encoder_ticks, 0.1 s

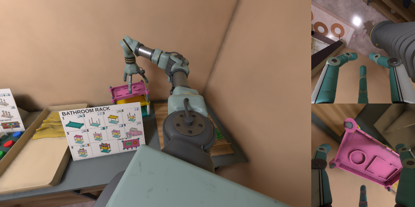R joints 84 76 -71 77 -140 128 88, 433 -592 278, 0 0 -100, 69 72 0, 142, tips 0 -89 143, 77 44 143, -77 45 143. L joints 110 73 -80 136 -114 133 -72, 299 324 361, 0 0 -100, 0 -100 0, 34, tips 0 25 146, 21 -12 147, -21 -13 147. Torso joints 488. Base. Head -67 43. Camera 58 -77 680, 29 -68 -68, -92 -39 0
3001,2912,1238,2924,456,3503,3053,142,0,-89,143,77,44,143,-77,45,143,3296,2879,1134,3593,753,3560,1226,34,0,25,146,21,-12,147,-21,-13,147,488,0,0,2048,1288,2533

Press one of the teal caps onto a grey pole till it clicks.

3027,2912,1229,2924,440,3532,3032,142,0,-80,147,70,40,146,-69,40,146,3296,2880,1134,3593,753,3560,1226,34,0,25,147,22,-12,147,-22,-12,147,488,0,0,2048,1288,2533
